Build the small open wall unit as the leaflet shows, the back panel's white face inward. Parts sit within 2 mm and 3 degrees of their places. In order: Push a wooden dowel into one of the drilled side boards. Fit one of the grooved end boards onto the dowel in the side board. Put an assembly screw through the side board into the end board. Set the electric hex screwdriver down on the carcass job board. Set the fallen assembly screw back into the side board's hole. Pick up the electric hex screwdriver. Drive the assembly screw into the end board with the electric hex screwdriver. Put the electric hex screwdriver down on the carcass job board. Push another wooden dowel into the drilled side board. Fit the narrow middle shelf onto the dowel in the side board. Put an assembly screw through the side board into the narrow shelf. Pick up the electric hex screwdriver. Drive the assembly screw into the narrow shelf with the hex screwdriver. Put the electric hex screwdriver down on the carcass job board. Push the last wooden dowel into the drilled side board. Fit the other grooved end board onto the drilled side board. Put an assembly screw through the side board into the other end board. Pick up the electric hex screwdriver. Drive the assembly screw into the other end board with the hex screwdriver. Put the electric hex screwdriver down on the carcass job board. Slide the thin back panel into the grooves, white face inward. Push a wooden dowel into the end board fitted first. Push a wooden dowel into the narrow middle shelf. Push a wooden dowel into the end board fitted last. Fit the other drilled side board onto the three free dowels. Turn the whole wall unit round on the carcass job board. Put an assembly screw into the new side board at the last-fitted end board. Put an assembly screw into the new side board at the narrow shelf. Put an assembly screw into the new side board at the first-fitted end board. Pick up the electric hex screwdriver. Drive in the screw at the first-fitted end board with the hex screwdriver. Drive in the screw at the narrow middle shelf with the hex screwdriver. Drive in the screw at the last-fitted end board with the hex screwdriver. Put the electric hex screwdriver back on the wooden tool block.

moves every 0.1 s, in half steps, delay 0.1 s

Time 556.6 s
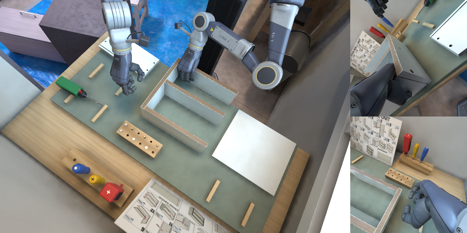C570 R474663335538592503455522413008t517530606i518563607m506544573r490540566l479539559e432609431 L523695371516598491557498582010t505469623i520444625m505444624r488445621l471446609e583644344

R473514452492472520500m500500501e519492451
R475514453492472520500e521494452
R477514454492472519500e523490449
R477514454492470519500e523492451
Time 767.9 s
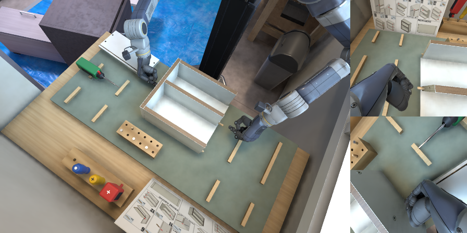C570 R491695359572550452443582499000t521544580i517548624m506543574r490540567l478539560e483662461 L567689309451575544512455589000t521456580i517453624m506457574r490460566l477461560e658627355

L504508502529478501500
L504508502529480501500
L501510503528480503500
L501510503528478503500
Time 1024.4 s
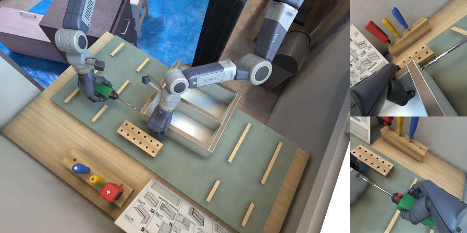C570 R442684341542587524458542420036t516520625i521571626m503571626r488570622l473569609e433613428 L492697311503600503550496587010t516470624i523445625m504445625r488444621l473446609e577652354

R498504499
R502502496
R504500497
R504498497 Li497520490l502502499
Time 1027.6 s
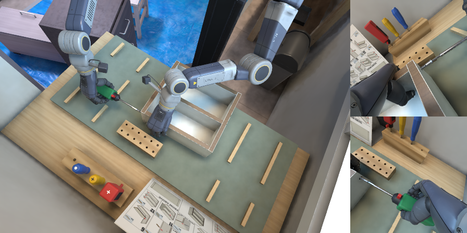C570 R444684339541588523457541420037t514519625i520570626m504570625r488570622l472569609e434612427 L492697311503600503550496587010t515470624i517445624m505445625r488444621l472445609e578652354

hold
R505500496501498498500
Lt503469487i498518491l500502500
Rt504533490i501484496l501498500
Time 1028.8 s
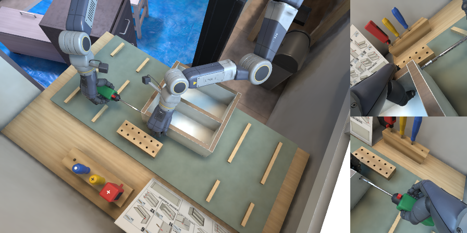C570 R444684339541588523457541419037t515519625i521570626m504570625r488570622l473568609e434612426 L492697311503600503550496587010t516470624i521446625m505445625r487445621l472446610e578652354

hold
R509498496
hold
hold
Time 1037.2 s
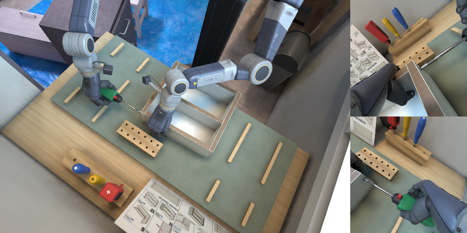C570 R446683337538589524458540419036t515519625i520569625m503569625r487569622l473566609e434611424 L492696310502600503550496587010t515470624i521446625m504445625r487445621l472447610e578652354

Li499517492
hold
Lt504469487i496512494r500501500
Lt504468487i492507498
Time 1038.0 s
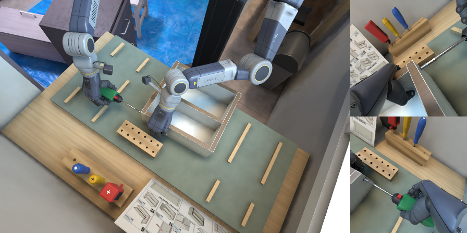C570 R446683337538589524458540419036t515519625i520569625m503569625r487569622l473566609e434611424 L492696310503600504550496587010t515470624i522445625m504445625r486444621l472446609e578652354

R506500497 Li498518492l503503498
Li501521490r501503499
hold
Li499519491l502502499
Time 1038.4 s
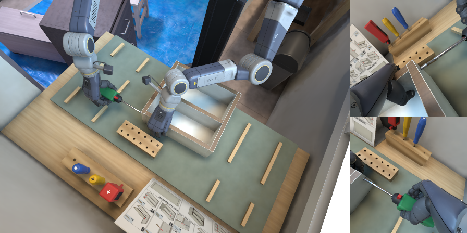C570 R446683337538589524458540419036t515519625i520569625m503569625r487569622l473566609e434611424 L492696310503600503550496587010t515470624i520445625m504445625r487445621l473446609e578652354

R508500497t507552475m501486495l500497499
R509500496 Li498517492l501502499
Lt504469487i496514494
hold
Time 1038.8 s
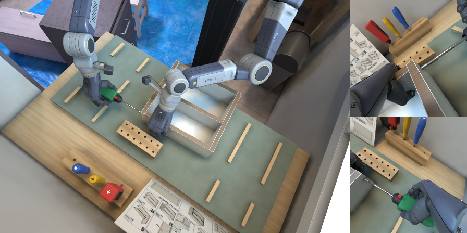C570 R447683337538589524458540419036t514519625i520569625m503570625r487569622l472566609e434611424 L492697310503600503549496587010t516470624i523445625m504445625r487445621l473446609e578652354

Li497516492
hold
Li498518492
hold
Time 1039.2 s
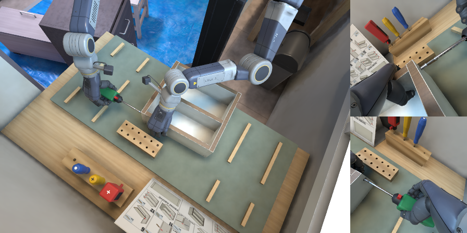C570 R447683337538589524458540419036t514519625i520569625m503570625r487569622l472566609e434611424 L492697310503600503550496587010t515470624i521445625m504445625r487445621l472446609e578652354

R509500496
hold
hold
R509500496505498496500
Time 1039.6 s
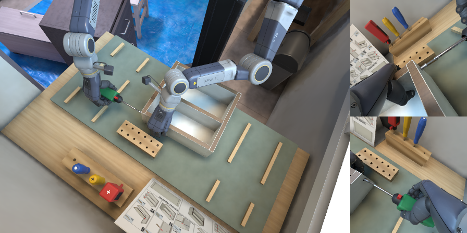C570 R447683337538589524458540419036t514519625i520569625m502569625r487569622l472566609e435611424 L492696310503600503550496587010t515470624i522445625m504445625r487445621l472446609e578652354

hold
R509500496
R509500496
hold
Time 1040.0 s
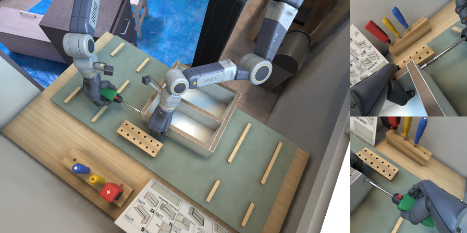C570 R447683337538589525458540418036t514519625i520569625m502569625r487569622l472566609e435611424 L492696310503600503550496587010t515470624i522445625m504445625r487445621l472446609e578652354

hold
R509500496
hold
hold
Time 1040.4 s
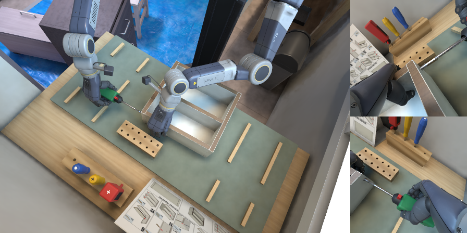C570 R447683336538589525459540418036t514519625i520569625m502569625r487569622l472566609e435611423 L492696310503600503550496587010t515470624i522445625m504445625r487445621l472446609e578652354

hold
R509500496
hold
Lm500510495r501504499l501501500
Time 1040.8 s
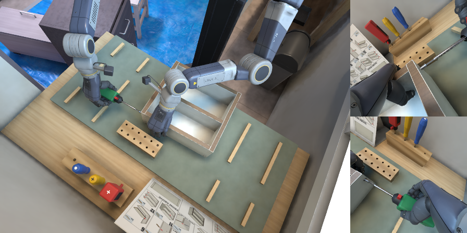C570 R447683336538589525459540418036t514519625i520569625m502569625r487569622l472566609e435611423 L492696310503600503550496587010t515470624i522445625m504445625r487445621l472446609e578652354

R511500497
hold
Lm502508496l501502499
hold
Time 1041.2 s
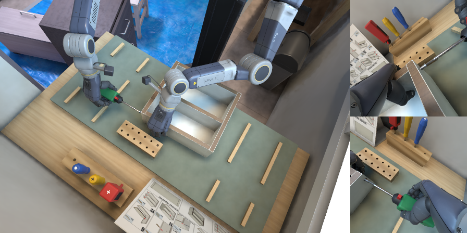C570 R447683336538589525458540418036t514519625i520569625m502569625r487569622l472566609e435611423 L492696310503600503550496587010t515470624i522445625m503445625r487445622l472446609e578652354

R509500496
Lm501510495
R509500496
hold
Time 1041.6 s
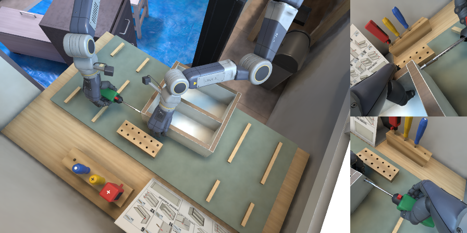C570 R447683336538589525459540418036t514519625i520569625m502569625r487569622l472566609e435611423 L492696310503600503549496587010t515470624i522445625m504445625r487445622l472446609e578652354

R511500497
hold
R509500496
R510500494
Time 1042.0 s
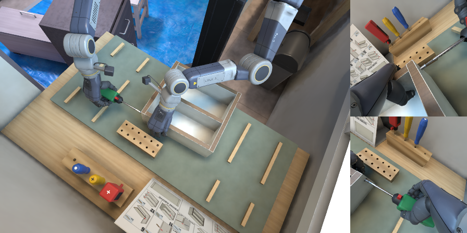C570 R447683336538589525458540418036t514519625i520569625m502569625r487569622l472566609e435611423 L492696310503600503549496587010t515470624i522445625m504445625r487445622l472446609e578652354

hold
hold
Lt506470488i498518491r500505498l500501500
hold
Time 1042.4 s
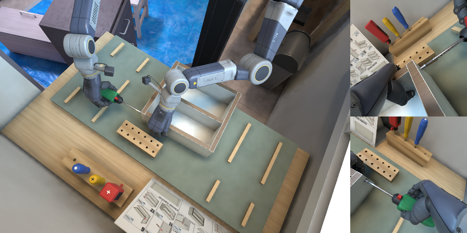C570 R447683336538589525459540418036t514519625i520569625m502570625r487569622l472566609e435611423 L492696310503600503549496587010t515470624i520445625m504445625r487445622l472446609e578652354

Li499520491r501505498
R511500497 Li502522490l501502500
hold
Li499519491
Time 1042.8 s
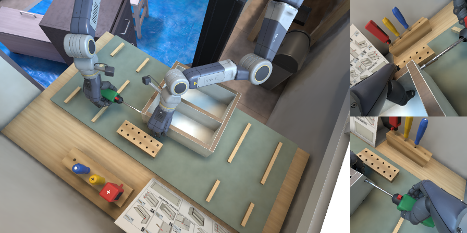C570 R447683336538589525458540418036t514519625i520569625m502569625r487569622l472566609e435611423 L492696310503600503550496587010t516470624i520445625m504445625r487445622l472446609e578652354

Ll501503499
hold
R509500496
Li500520490
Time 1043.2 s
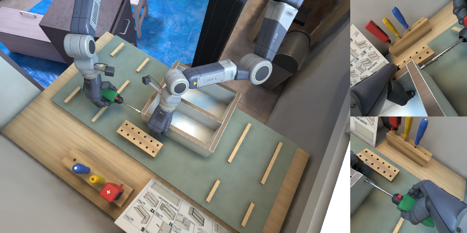C570 R447683336538589525458540418036t514519625i520569625m502570625r487569622l472566609e435611423 L492696310503600503550496587010t515470624i520445625m504445625r487445622l472446609e578652354

R511500497
R511500497505498496500
hold
R509500496
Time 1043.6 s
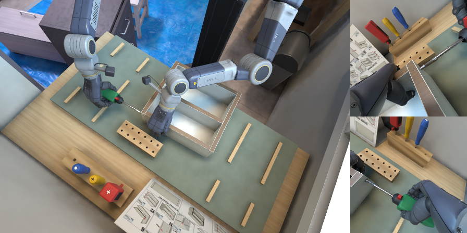C570 R447683336537589525459540418036t514519625i520569625m502570625r487569622l472566609e435611423 L492696310503600503550496587010t515470624i519446625m504445625r487445621l472446609e578652354

hold
hold
hold
hold
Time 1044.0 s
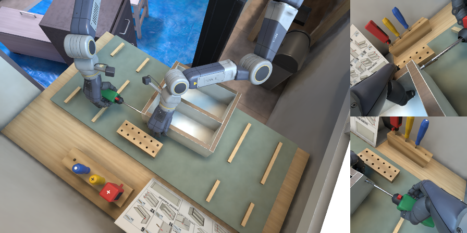C570 R448683335537589525459540418036t514519625i520569625m502570625r487569622l472566609e435611422 L492696310503600503550496587010t515470624i519446625m504445625r487445621l472446609e578652354

hold
Lt504469488
hold
hold
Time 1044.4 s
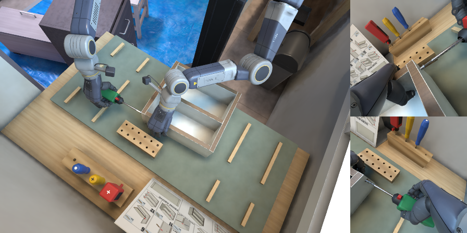C570 R448683335537589525459540418036t514519625i520569625m502570625r487569622l472566609e435611422 L492696310503600503550496587010t515470624i519446625m504445625r487445621l472446609e578652354

hold
hold
Rt508553474i501475492m502487496r499495499l502497500
hold
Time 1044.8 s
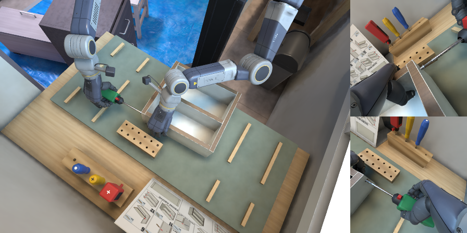C570 R448683335537589525459540418036t514519625i520569625m503570625r487569622l472566609e435611422 L492696310503600503550496587010t515470624i519446625m504445625r487445621l472446609e578652354

R510500498
hold
hold
hold
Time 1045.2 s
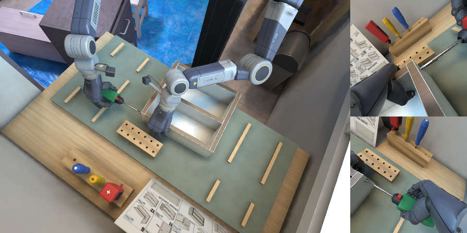C570 R448683335537589525459540418036t515519625i522569625m504570625r486569622l473567609e435611423 L492696310503600503550496587010t515470624i519446625m504445625r487445621l472446609e578652354

hold
R511500497
hold
hold
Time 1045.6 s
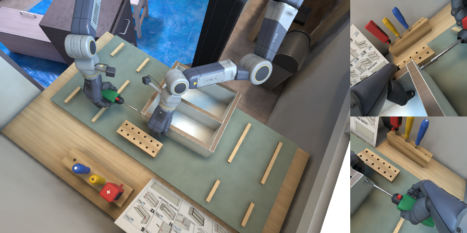C570 R448683335537590525459540418036t515519625i522569625m504570625r486569622l473567609e435611422 L492696310503600503550496587010t515470624i519446625m504445625r487445621l472446609e578652354

hold
hold
hold
hold
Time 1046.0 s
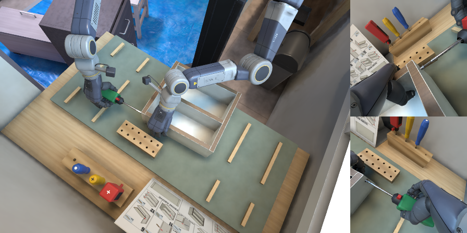C570 R448683335537590525459540418036t515519625i522569625m504570625r486569622l473567609e435611422 L492696310503600503550496587010t515470624i519446625m504445625r487445621l472446609e578652354

hold
hold
hold
R511502497
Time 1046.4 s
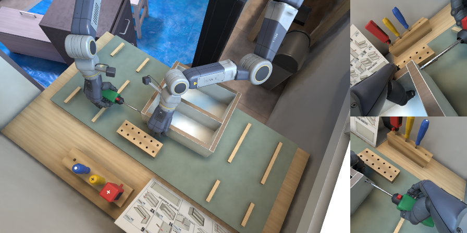C570 R448683335537590525459540418036t515519625i522569625m504570625r486569622l473567609e435611422 L492696310503600503550496587010t515470624i519446625m504445625r487445621l472446609e578652354

hold
hold
hold
hold
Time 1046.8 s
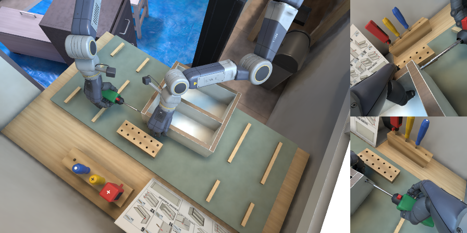C570 R448683335537590525459540418036t515519625i522569625m504570625r486569622l473567609e435611422 L492696310503600503550496587010t515470624i519446625m504445625r487445621l472446609e578652354

hold
Lm500509496l502502499
hold
R510500498
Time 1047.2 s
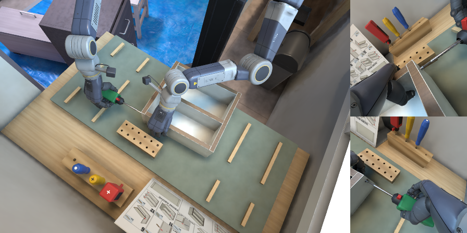C570 R448683335537590525459540418036t515519625i522569625m504570625r486569622l473567609e435611422 L492696310503600503550496587010t515470624i519446625m503445625r487445621l472446609e578652354

Rt509553474i499476492r501494499l500497499 Lm501507496
R510500498
hold
R511500497
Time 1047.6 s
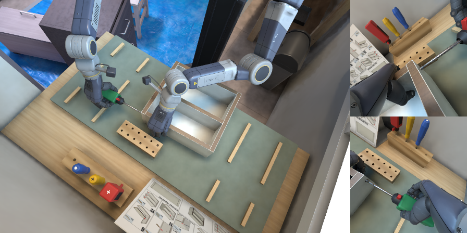C570 R448683335537590525459540418036t515519625i522569625m504570625r487569622l472567609e435611422 L492696310502600503550496587010t515470624i519446625m503445625r487445621l472446609e578652354

hold
hold
hold
hold
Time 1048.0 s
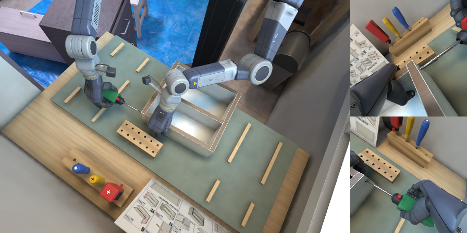C570 R448683335537590525459540418036t515519625i522569625m504570625r487569622l472567609e435611422 L492696310502600503550496587010t515470624i519446625m503445625r487445621l472446609e578652354

Li500519491l501501500
hold
hold
R511500497 Lt505469487i498515493l501502499
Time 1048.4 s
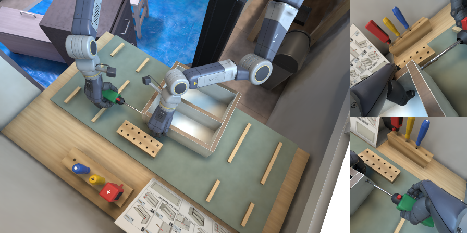C570 R448683335537590525459540418036t515519625i522569625m504570625r487569622l472567609e435611422 L493696310503600503549496587010t515470624i523446625m503445625r487445621l472446609e578652354

hold
hold
Li496514494r500505497
hold
